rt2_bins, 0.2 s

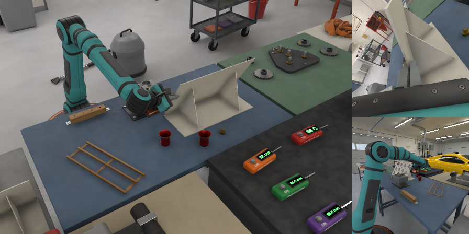R 551 526 174, -55 75 -36, 79 35 -50, 3. Base. Camera 1762 331 1030, -77 12 -62, 16 99 0

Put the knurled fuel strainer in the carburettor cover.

0 118 143 128 128 128 128 254 128 128 128
